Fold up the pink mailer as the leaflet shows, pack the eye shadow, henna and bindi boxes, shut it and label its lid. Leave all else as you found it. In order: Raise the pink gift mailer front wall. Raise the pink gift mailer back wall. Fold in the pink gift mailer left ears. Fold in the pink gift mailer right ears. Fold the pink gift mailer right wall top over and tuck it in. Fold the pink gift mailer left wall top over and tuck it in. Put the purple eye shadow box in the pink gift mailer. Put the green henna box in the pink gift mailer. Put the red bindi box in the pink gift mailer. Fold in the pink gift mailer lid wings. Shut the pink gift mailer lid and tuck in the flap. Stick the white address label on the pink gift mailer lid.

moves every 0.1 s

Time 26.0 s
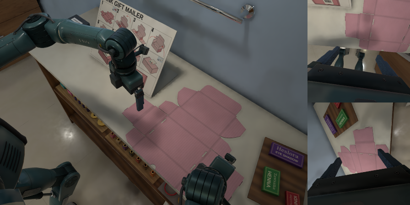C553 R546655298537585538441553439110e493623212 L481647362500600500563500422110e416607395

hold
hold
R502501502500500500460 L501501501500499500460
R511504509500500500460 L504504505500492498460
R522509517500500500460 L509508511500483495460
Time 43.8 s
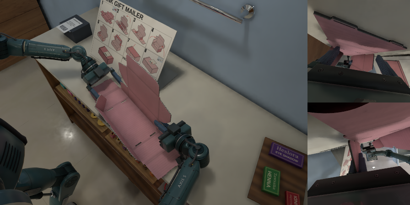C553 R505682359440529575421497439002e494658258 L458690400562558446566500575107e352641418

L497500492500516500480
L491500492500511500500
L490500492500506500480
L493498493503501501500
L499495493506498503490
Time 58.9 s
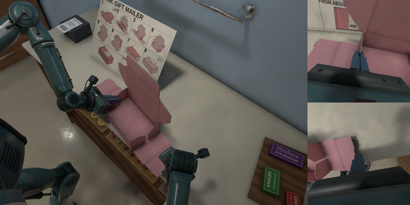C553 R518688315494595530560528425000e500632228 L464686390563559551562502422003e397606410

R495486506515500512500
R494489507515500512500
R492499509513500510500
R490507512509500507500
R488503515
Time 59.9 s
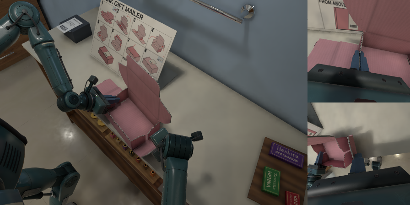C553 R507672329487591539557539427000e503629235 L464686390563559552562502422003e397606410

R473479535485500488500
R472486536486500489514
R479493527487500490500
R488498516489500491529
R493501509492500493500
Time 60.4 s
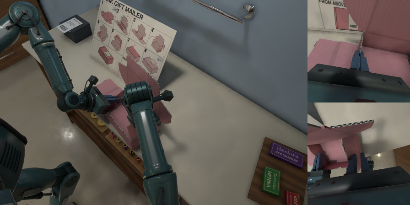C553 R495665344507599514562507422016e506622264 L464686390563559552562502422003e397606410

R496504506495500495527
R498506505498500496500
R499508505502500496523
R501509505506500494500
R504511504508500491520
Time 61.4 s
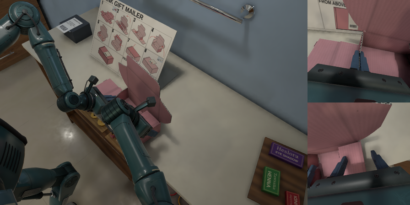C553 R498676350540586531562500421067e505627264 L464686390563559552562502422003e397607410

R502511510510500486483
R501513506505500490500
R502515500498500494495
R503516498493500494500
R503515498491500493490
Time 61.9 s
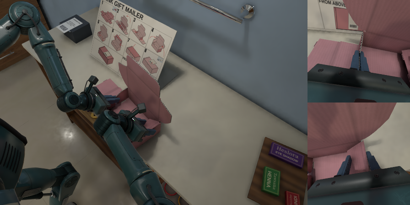C553 R499682352555576536562492422046e504632268 L464686390562559552562502422003e397607410

R504512496490500493500
R505508494491500494490
R505505494495500497490
R504503495499500501490
R504502494500501502490
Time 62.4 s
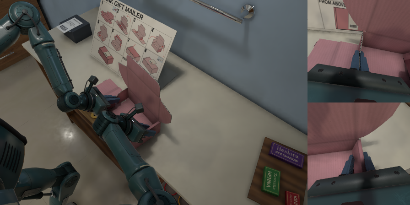C553 R500685350560575530561482423027e504632270 L464686390562559552562502422003e397607410

R504503494500501501490
R504503495499501500490
R504503496497501500490
hold
hold
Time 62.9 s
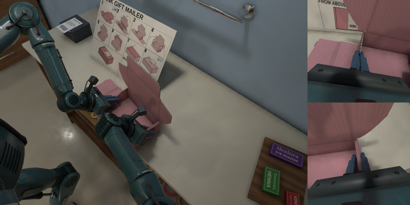C553 R501685349558575531561485423014e504632267 L464686390563558552562502422003e397607410

hold
hold
R502504499498501499508
hold
hold
hold
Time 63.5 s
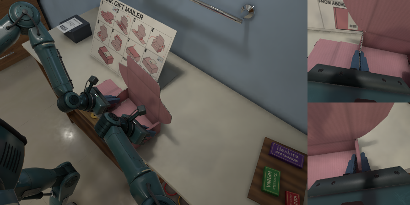C553 R501685349559575530561484422014e504632268 L464686390563558552562502422003e397607410

hold
R502508499499500500509
R502512498
R502514498498500500509
R503515499
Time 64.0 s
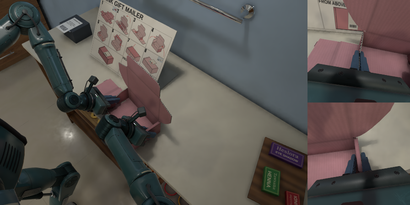C553 R501687349559575530561483423017e504633268 L464686390563558552562502422003e397607410

R503513500499501500509
R504513500
R504513501499500500509
R504513501
R504512501
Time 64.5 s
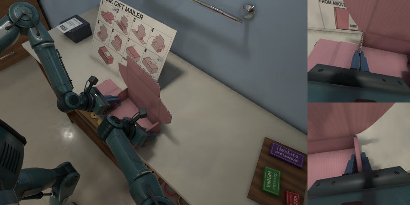C553 R501690349558576530562484423018e504634268 L464686390562558552563502422003e398607410

R505512501500501498510
R505511501500501498505
R505511500
hold
R505510501
R504506500
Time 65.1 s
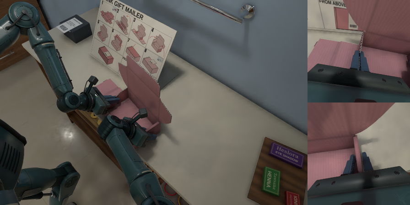C553 R501690349557577529561483423023e504634268 L464686390562558552563502422003e398607410

R503502500
R502502500
hold
hold
L500501501501501502530
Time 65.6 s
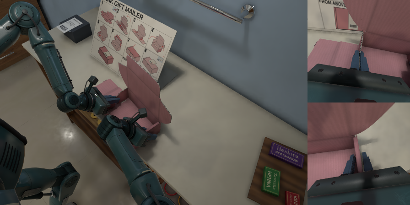C553 R501689349558576529561483423023e504633268 L464686390562558552563502422003e397607410

hold
hold
hold
L501500501501500500500
hold
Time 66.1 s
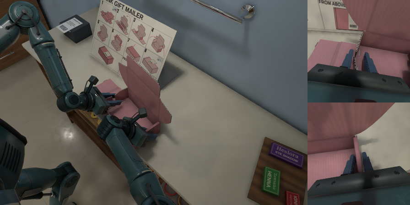C553 R501689349558576529561483423023e504633268 L464686390562559552562504422033e397606410

L500498500
L495484499499500499500
L489469501496500499467
L483466518492500506500e450475518
L478473537488499513500e428487524
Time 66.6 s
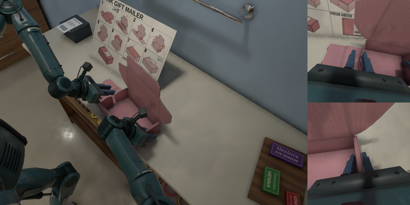C553 R501689349558576529561483423023e504633268 L458674395558566547562501422016e386598414

L473492542484499521500e431503520
L471507538480500526500e448511512
L468521537478500529500e465519508
L464533539477500529500e482520505
L468537532482501522500
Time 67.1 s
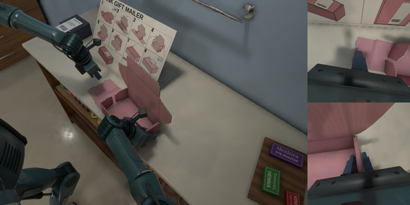C553 R501689349558576529561483423023e504633268 L440683417518597514563500422000e361605421

L478534521491501512500
L489524511497501505500
L496510505
hold
hold
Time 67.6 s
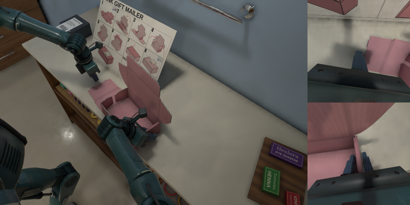C553 R501689349558576529561483423023e504633268 L435690421511599508562500421000e360609422

L501501499
L501506498
L501511496
L502510497500499500500
L503507498
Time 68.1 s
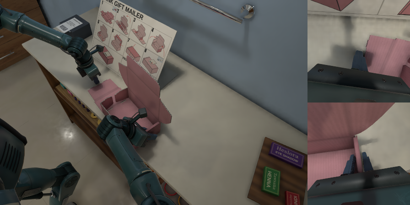C553 R501689349558576529561483423023e504633268 L436694420511599509562500422000e361610422

L504504497
L505505494
L506505492
L506504492498501499500
L505499494494501496500
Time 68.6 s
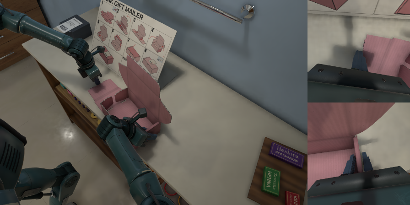C553 R501689349558576529561483423023e504633268 L437694418512599507562499421000e363610422

L504493496490500493500
L503487496488500490500
L503485496486500489500
L503486495485500488500
L504486495485500488500
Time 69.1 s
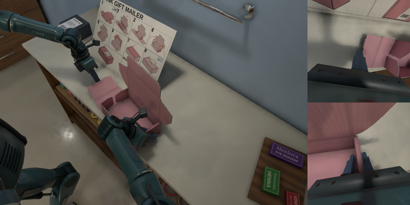C553 R502689348558576529561483423023e504633268 L438687416530594485559469426000e352613422

L505486494485500488500
L506489493485500489500
L508499491487500490500
L510507488490500492500
L511502486e506501501
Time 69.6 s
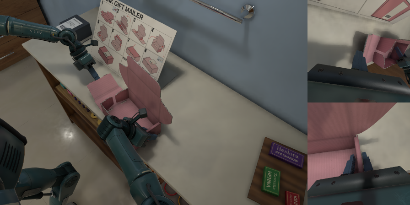C553 R502689348558576529561483423023e504633268 L441685413545582466552445435000e346618421

L512490485502501501500
L514474483508501506500
L515465481512500510500
L520465476514500511500
L524471470515500511500e548465494
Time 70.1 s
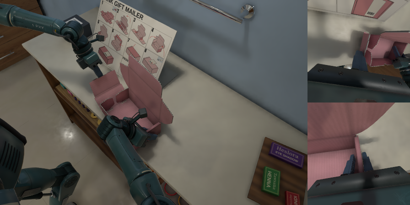C553 R502689349559576529561482423023e504633268 L450670401533593481558464427000e357608421

L528479465515500511500
L528486464515500511514
L522493473513500510500
L513498484511500509528
L507502492509500507500
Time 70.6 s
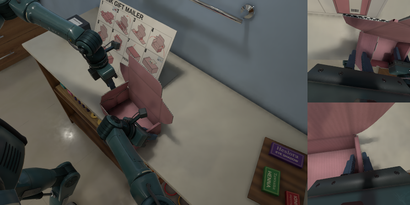C553 R502689348559576529561482423023e504633268 L461665388514599505562495422023e385594413

L505504495506500504525
L505506496504500500500
L505508498503500497521
L505509501505500493500
L506510503507501490520
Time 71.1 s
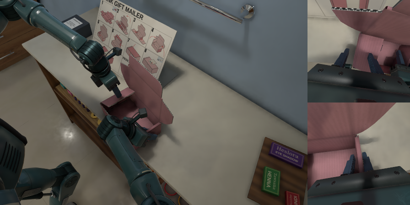C553 R502689349559576529561483423023e504633268 L464669387518597515562500422062e390593411

L506514505509500488500e499498500
L507517505510500486500
L507515505511500486500
L507512504511500486487
L510511502511500486500
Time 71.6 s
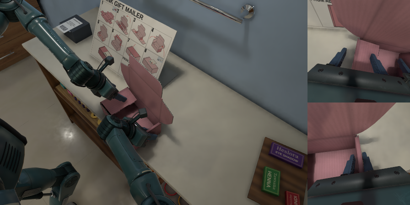C553 R502689349559576529561483422023e504633268 L467676389542584533562500422068e391594411

L511512499511500487479
L506513500509500493500
L501515503507500501491
L499516504507500505500
L498515503508500507491
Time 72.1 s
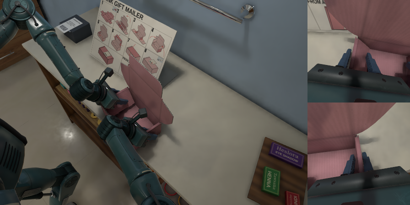C553 R502689349559576529561483422023e504633268 L469683390546576546562509422041e398600408

L496511505509500508500
L495508506508500507489
L496506506
L496503506500500501490
L495503507499499500490
